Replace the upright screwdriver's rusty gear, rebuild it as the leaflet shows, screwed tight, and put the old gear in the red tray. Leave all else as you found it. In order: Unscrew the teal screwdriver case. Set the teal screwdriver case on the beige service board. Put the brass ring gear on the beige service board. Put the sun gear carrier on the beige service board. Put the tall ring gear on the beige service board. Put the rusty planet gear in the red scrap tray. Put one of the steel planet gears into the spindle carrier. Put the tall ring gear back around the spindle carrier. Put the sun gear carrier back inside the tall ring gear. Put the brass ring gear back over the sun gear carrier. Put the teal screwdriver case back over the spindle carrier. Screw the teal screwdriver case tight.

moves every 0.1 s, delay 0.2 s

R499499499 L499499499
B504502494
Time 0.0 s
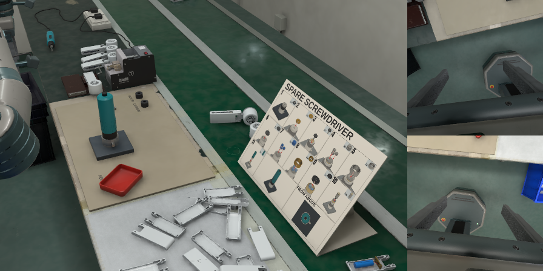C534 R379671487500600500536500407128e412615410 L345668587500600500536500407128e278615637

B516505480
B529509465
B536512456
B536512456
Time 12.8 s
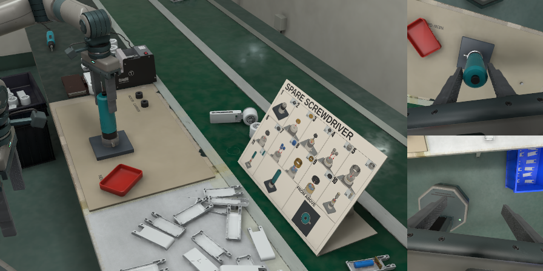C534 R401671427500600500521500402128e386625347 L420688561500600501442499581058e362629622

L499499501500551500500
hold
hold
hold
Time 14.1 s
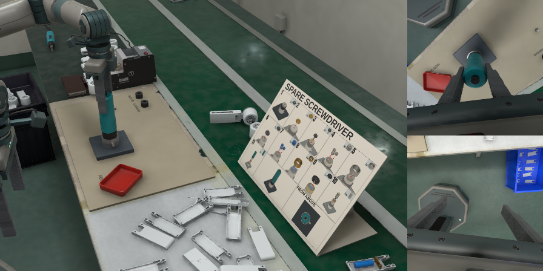C534 R401671427500600500521500402128e386626347 L420688561500600500512500599047e362630622

L499499500500439499500
L499499500500432499500
L499499500500429499500
L499499500500428499500e500497500
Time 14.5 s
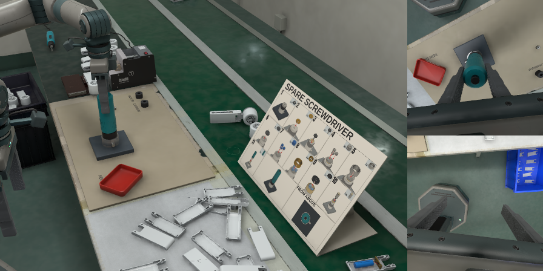C534 R401671427500600500521500402128e386625347 L420688561500600500477500597047e362629622

L499499500500427499500
L499499500500427499500e500493499
L499499500500427500500
L499499500500427500500
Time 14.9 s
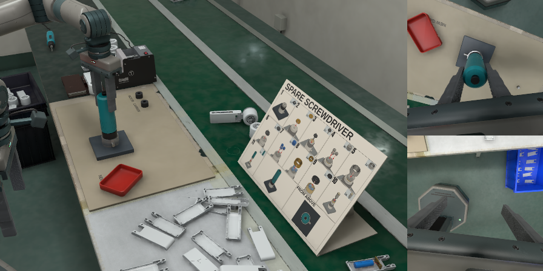C534 R401671427500600500521500402128e386625347 L420688561499600500410500544047e362628622

L499499500500427500500
L499499500501427500500e501496499
L499499500501427500500
L499499501501427500500
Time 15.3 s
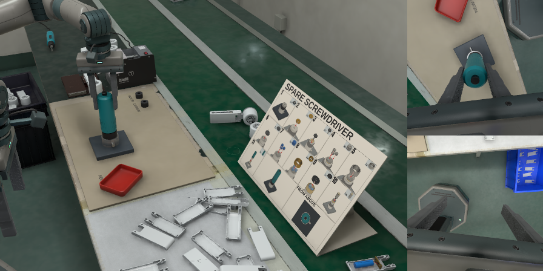C534 R401671427500600500521500402128e386625347 L420688561500600500403499476047e361627622

L499499501501427500500e501494498
L499499501500427500500
L499499500500427500500
L499499500500427500500e501494498
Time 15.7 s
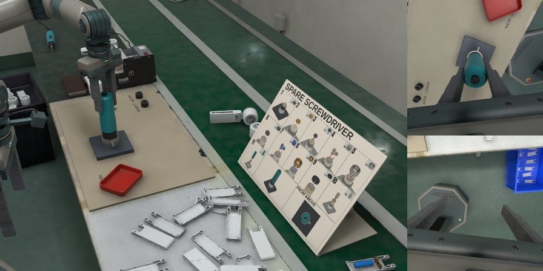C534 R401671427500600500521500402128e386625347 L420688561500600499449499414047e361626622

L499499500500427500500
L499499500500427500500
L499499500500427500500e501494498
L499499500500427500500
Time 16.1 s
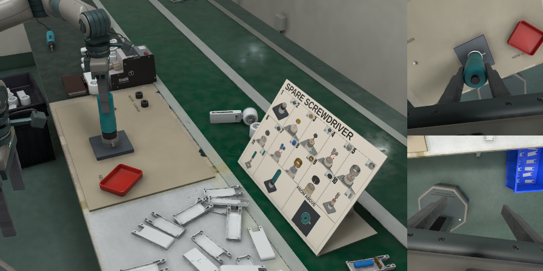C534 R401671427500600500521500402128e386625347 L420688561500600500535499406047e361623622

L499499501500427500500
L499499501500431500500e501492497
L499499501500449500500
L499499500500470500500
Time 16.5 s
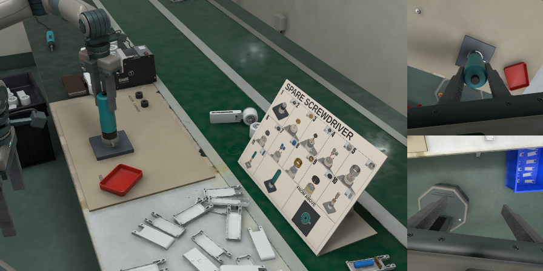C534 R401671427500600500521500402128e386625347 L420688561501600500587500451047e361622622

hold
hold
hold
hold
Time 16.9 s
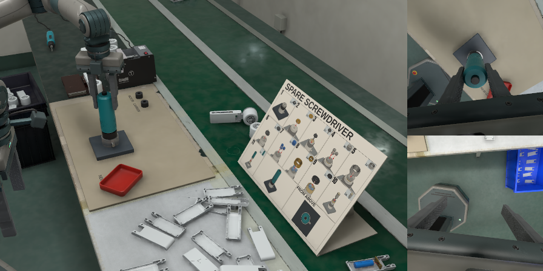C534 R401671427500600500521500402128e386625347 L420688561500600500600500493047e361620622

L499499501500500500511
hold
L499499501500504500500
L499499500500522500500
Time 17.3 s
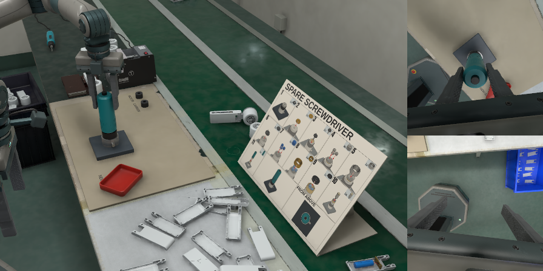C534 R401671427500600500521500402128e386625347 L420688561500600500600500494058e361620622

L499499500500543500500
L499499500500560500500
L499500500500568500500e502508500
L499500500500572500500
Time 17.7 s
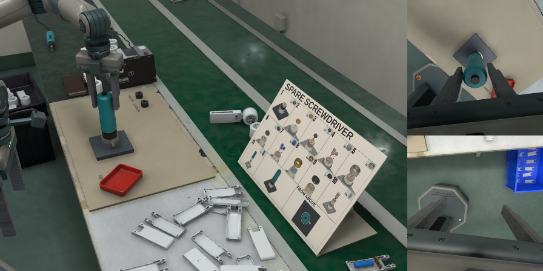C534 R401671427500600500521500402128e386625347 L420688561500600500597500475058e361621622

L499499500500573500500
L498499500500573500500e502505499
L499499501500573500500
L499499501500573500500
